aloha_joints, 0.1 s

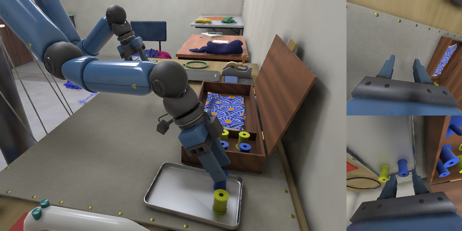R joints 41 46 52 6 -66 -12, 641 -669 62, 46 -26 -85, 50 87 1, 41. L joints -40 23 106 -7 -107 -75, 499 -105 113, 36 -14 -92, 86 -34 39, 50. Torso joints 635. Base. Camera 477 -1044 411, 14 87 -48, 99 -16 -1
[-0.706, 0.396, 1.847, -0.129, -1.864, -1.304, 0.53, 0.712, 0.797, 0.912, 0.112, -1.160, -0.201, 0.44, 0.635, 0.000, 0.000, 0.000]

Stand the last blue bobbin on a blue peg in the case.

[-0.706, 0.396, 1.847, -0.129, -1.864, -1.304, 0.53, 0.711, 0.795, 0.856, 0.115, -1.100, -0.207, 0.44, 0.635, 0.000, 0.000, 0.001]
